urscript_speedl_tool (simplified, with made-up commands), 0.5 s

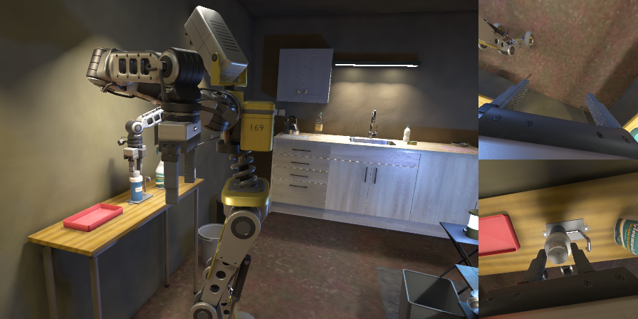R -457 381 1326, -1 100 0, 22 0 98, 47. L -99 174 531, 0 100 0, -8 0 -100, 110. Base. Camera 517, 1 22 98, 100 -4 0

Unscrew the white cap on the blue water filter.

right: speedl(in_tool([0.001, 0.001, 0.001, 0.00, -0.01, 2.24]), a=5)
right: rq_move(146)
left: speedl(in_tool([0.000, 0.000, 0.000, 0.00, 0.00, 0.00]), a=5)
left: rq_move(0)
set_base([0.000, 0.000, 0.000])
